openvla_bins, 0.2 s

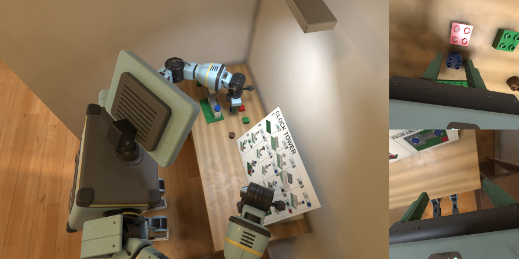R 189 297 875, 3 49 87, 13 86 -49, 110. L 207 -119 1319, 3 49 87, 9 87 -49, 46. Base. Camera 1116, -3 -50 -87

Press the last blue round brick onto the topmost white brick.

128 128 128 128 128 128 255 128 129 130 128 128 128 107 128 128 128
